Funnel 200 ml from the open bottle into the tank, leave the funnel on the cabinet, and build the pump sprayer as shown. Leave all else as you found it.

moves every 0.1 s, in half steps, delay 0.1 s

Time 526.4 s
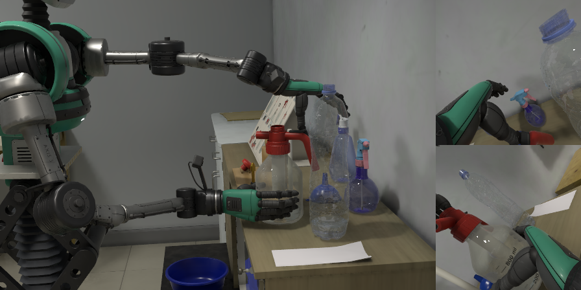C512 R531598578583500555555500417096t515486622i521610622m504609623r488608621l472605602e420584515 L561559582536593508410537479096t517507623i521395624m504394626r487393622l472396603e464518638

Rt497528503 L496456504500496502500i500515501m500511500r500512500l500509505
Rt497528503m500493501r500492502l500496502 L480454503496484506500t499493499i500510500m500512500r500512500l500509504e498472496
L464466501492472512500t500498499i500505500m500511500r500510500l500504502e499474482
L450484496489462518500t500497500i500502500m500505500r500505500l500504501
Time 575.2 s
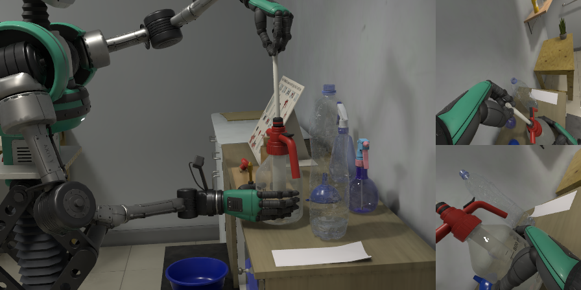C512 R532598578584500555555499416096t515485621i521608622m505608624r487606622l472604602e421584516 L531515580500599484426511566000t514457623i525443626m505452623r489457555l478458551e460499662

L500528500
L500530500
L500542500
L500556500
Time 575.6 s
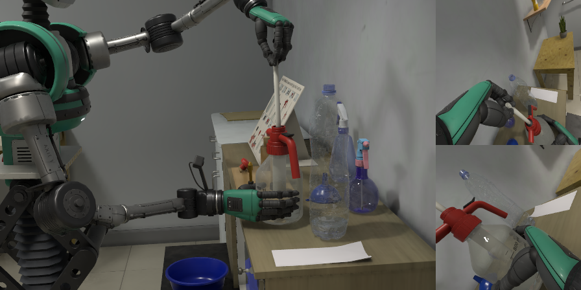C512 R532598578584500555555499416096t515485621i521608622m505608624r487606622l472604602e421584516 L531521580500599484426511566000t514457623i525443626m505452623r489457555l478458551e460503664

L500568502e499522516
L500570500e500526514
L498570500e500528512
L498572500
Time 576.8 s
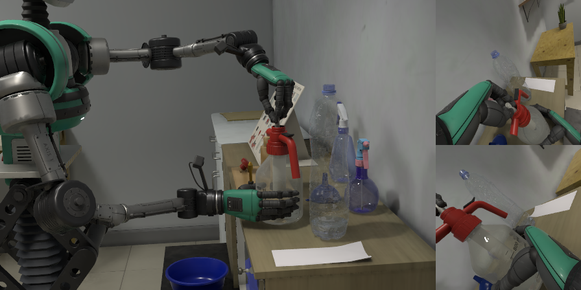C512 R532598578584500555555499416096t515485621i521608622m504608624r487606622l472604602e421583516 L531554580500599484426511566000t514457623i525443626m505452623r489457555l478458551e460517669

hold
hold
hold
Lt501492497i498507498m500502499
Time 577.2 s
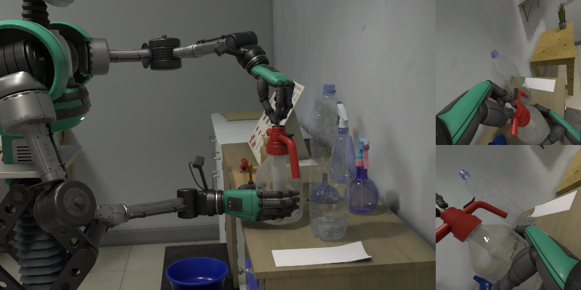C512 R532598578584500555555499416096t515485621i521608622m504608624r487606622l472604602e421583516 L531554580500599484426511566000t514457623i525443626m505452623r489457555l478458551e460518669

Lt500501500i500501500m500501500
Li500499500m500499500
Lt500502500i500499500m500498500
Lt500502500i499498499m500496500
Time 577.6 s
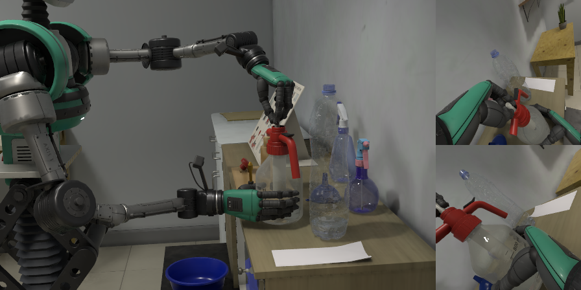C512 R532598578584500555555499416096t515485621i521608622m504608624r487606622l472604602e421583516 L531554580500599484426511566000t514459623i526441627m505451623r489457555l478458551e460518669

Lt500503500i499498499m500496500
Rt497510501m500498500r501495502 Lt500510501i499492499m500487502r500502504l500501503
Lt500514501i499488498m501479502
Li498489497m501477502r500502507l501502506
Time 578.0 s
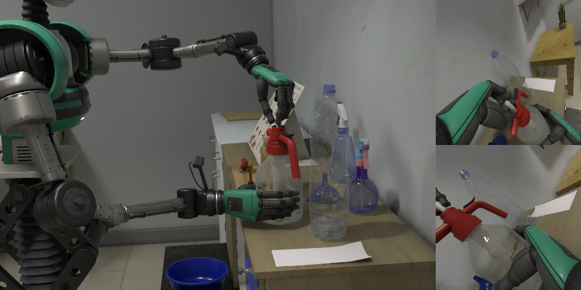C512 R532598578584500555555499416096t515485621i521608622m504608623r487607622l472604602e421583516 L531554580500599484426511566011t515465624i526434626m505444623r490458557l478459552e460518669

Ri500492503r501493502 Lt500508501i497494498m502480502r500500504l501501504
Lm502487501r500500504l500500503
Li497502499m503491501l500500502
Rt494510501i500490503 L500486500i497505500m503493502r500500502
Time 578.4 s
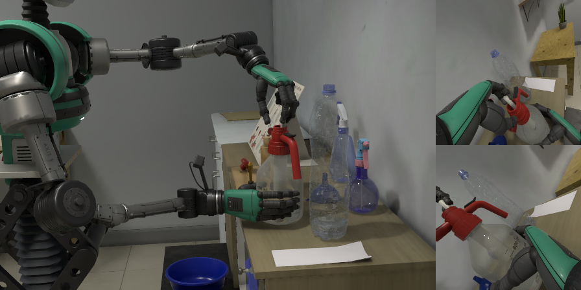C512 R532598578584500555555500416096t517486621i521609622m504608623r487606622l472604602e421583516 L531554580500599484426511566036t514475625i525423625m505426624r490459563l478460557e460518669

L500466500i496507500m503495503r500500502
L510458514500500502500t501509500i496499500m504486502l501500501
L527468537502504504500t500514499i495494499m505479500r500501501
L538496559502508502500t500513500i495493499m505477500
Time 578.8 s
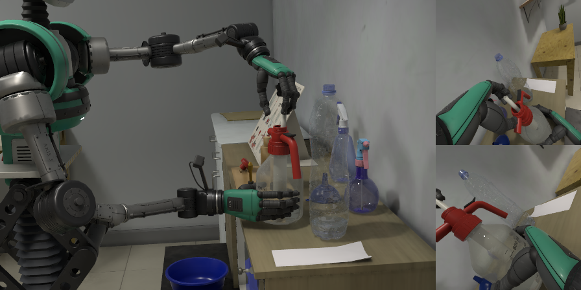C512 R532598578584500555555499416096t517485621i521609622m504608623r487606622l473604602e421583516 L532549582499599485426510566042t515479625i525421625m505423625r490459565l478460559e460516669

L540530573502510500500i498495500m501491500r500501501l500501501e493514520
L527562577502512500500i502499501m497506500
L516576571502516498500i503501501m497511501
L504584562504518496500m498509500
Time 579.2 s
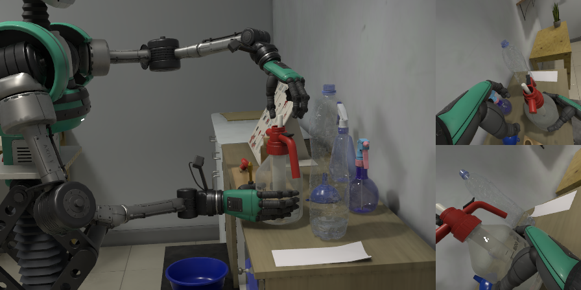C512 R532598578584500555555499416096t515485621i521608622m505608623r488607622l473604602e421584516 L539556597498599486431508572062t515490625i522416625m508410625r490460566l478461560e459519672

L500590560504518496500
L494592558504518496500
L494592558506520496500
L494588560508522496500e486532512
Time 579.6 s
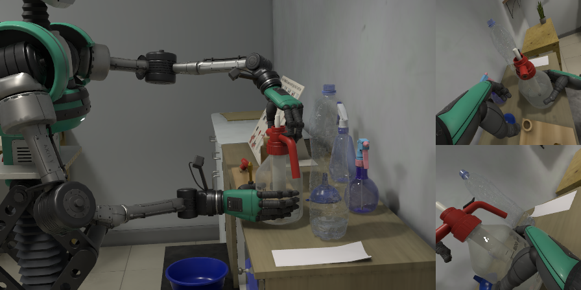C512 R532598578584500555555499416096t515485621i521608622m505608623r488606622l473604602e421584516 L538575609499599490442508581058t515490625i523417625m506416625r490460566l478461560e455528677

L496586562508524496500e490528506
L498580566508524496500e492526500
L498576566510526498500
Rm501497501r500494501 L500560560510524498500
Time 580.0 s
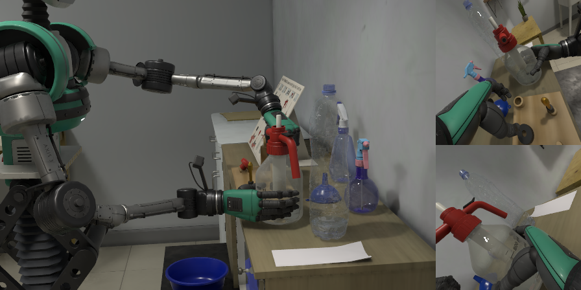C512 R532598578584500555555499416096t515485621i521608622m504608623r488606622l473604602e421584516 L537592623499600495457504590058t515490625i523417625m506416625r490460566l478461560e452535679

L500548546508520498500
L501528530504512498500
L500512512
hold
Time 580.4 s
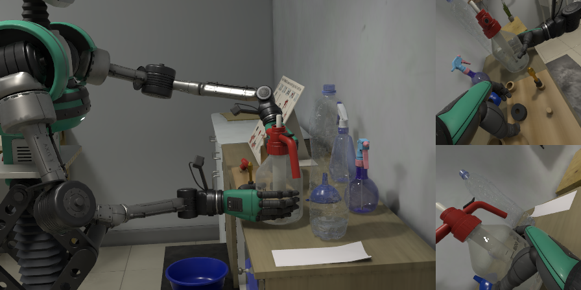C512 R532598578584500555555499416096t515485621i521608622m505608624r487606622l473604602e421583516 L537601632500600499468501595058t515490625i523417625m506416625r490460566l478461560e453538676

hold
hold
L500504500500490500500
L500510500500478500500
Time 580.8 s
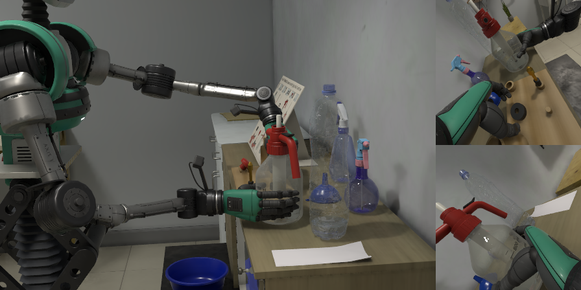C512 R532598578584500555555499416096t515485621i521608622m505608624r487606622l473604602e421583516 L536601631500600500468500595058t515490625i523417625m506416625r490460566l478461560e453538676

Rt497510502m500498500 L498516500500470500500
L498516500500466500500
L498518498500466500500
L498520498500470500500
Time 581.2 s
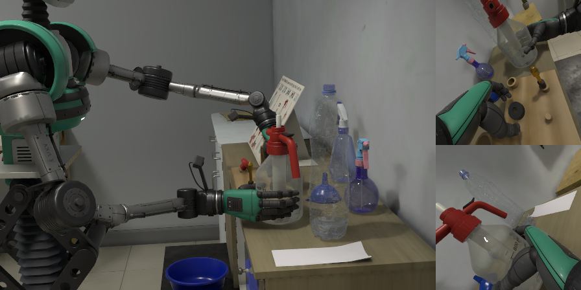C512 R532598578584500555555499416096t515484621i521608622m505607624r487606622l473604602e421583516 L536604632500600500448500585058t515490625i523417625m506416625r490460566l478461560e450540680

L498524500500480500500e496500510
L500526500
L502516500
L500506500
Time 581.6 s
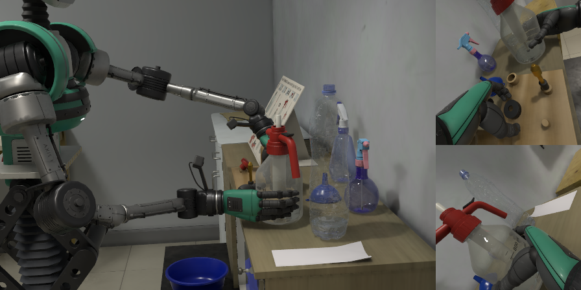C512 R532598578584500555555499416096t515484621i521608622m505607623r487606622l473604602e421583516 L536609632500600500438500579058t515490625i523417625m506416625r490460566l478461560e448540682

Rt499510502i500493502
Lt500499500i500503500m500503500
Lt500494500i500508500m500508500
Lt500490500i500512500m500512500
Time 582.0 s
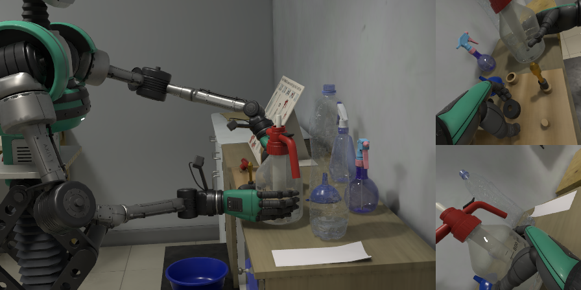C512 R532598578584500555555499416096t515485621i521608622m505607623r487606622l473604602e421583516 L536609632500600500438500579057t515489625i523418625m506418625r490460566l478461560e448541682

Lt500490500i500505500m500507500
Lt500496500i500505500m500505500
Lt500496500m500502500
Lt501495498i500504499m500503499
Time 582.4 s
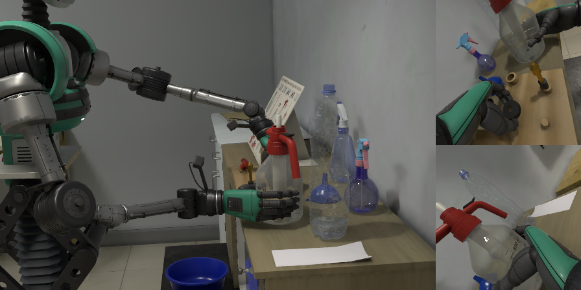C512 R532598578584500555555499416096t515485621i521608622m505608623r487606622l473604602e421583516 L536609632500600500438500579039t515480625i523426625m506427625r490460566l478461560e448541682

Lt502482495i499508498m500508497r500500497l501499498
Lt502474493i499513497m499512496l501499497
Lt502478495i499512498m499510497
Li499513498m500511497r500500497l501499497
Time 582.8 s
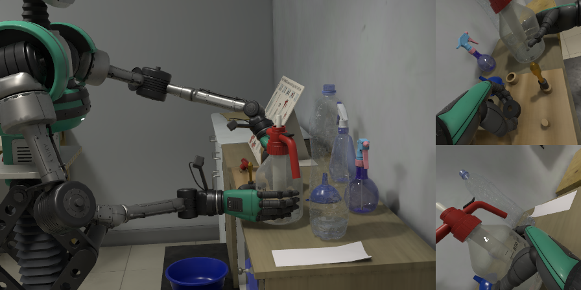C512 R532598578584500555555499416096t515485621i521608622m505608623r487606622l473604602e421583516 L536609632500600500438500579034t515478624i524428625m506429625r490460564l479461557e448541682

Lt502480495i499512497m500510497
Lt501483496i499510498m500508498r500500497l500500498
L500496500t501487498i499507499m500506499r500500497l500500498
L500476498500498500500t501489498i499506499m500505499l500500498
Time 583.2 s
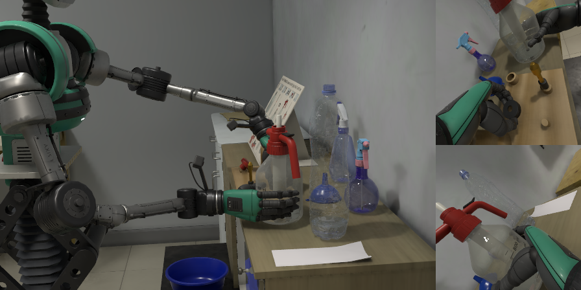C512 R532598578584500555555499416096t515485621i521608622m505608623r487606622l473604602e421583516 L536609632500600500438500579035t515478624i524428625m506429625r490460561l479460555e448541682

L500454494500494500500t501490498m500504499r500499497l500499498
L501436478500484500500t501492499i499505499l500499498
L501430462500472500500t501493499m500503499r500499498l500499498
L500430450500464500500i499504499r500499499
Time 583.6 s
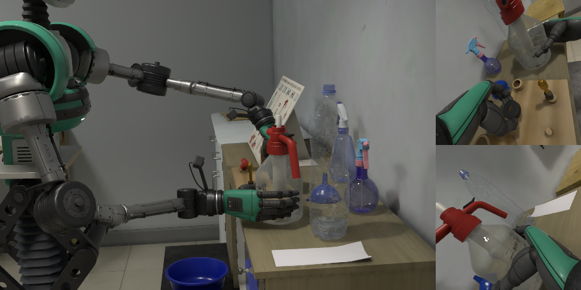C512 R532598578584500555555499416096t515485621i521608622m505608623r487606622l473604602e421583516 L537600629500600500432500574036t515479624i524428626m506429625r490459558l478459552e448537684

L502432450500460500500
L502432452500460502500i500504499r500498499
L502430454500460502500t500491498i500505499e519460485
L499432456500460500500t500490498m500504499e519462481
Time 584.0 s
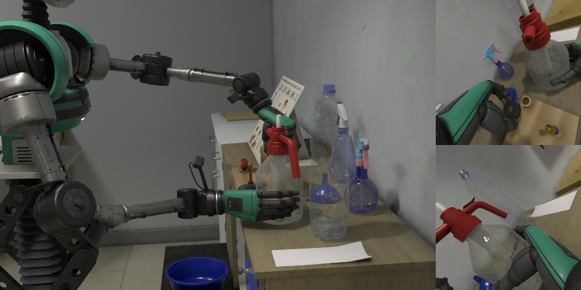C512 R532598578584500555555499416096t515485621i521608622m505608623r487606622l473604602e421583516 L537585619500600500415500552036t515480624i524428625m506429625r490458557l478459551e450530684

L499432458500460500500e519466477
L497434460500460502500t501489498i499506499e519470473
L497438460500460502500m500505499e523470463
L497438460500462500500e521470461
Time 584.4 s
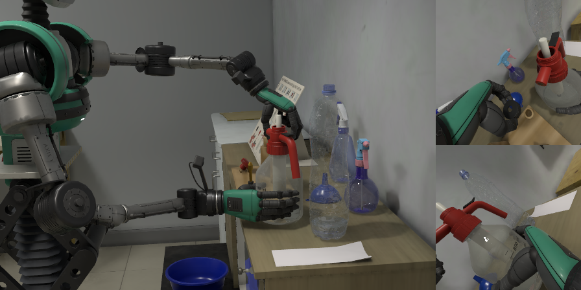C512 R532598578584500555555499416096t515485621i521608622m505608623r487606622l473604602e421583516 L538572610500600500403500525036t515479624i524428625m506429625r490457556l478459551e454523679

L497440462500462500500e521468457
L497446464500460500500
L497450466502460502500
L495452466502460502500
